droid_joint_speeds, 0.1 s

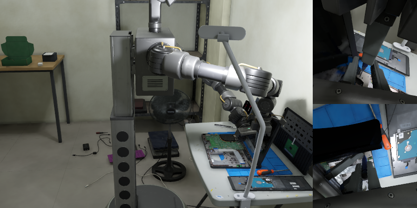R joints 84 31 -105 89 -73 -1 150, 526 -253 124, -6 1 -100, -4 -100 -1, 11. L joints 61 -6 -108 62 -2 -3 71, 527 -246 93, 23 -85 -47, -96 -27 2, 27. Torso joints 739. Base. Camera -1 -1473 803, 4 93 -36, 100 -4 1

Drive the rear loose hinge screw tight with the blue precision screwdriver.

[0.00, 0.01, 0.00, 0.00, 0.00, 0.00, 0.00, 1.00, 0.19, 0.30, -0.14, 0.57, 0.09, -0.23, 0.14, 0.75, -0.002, 0.000, 0.000, 0.00]
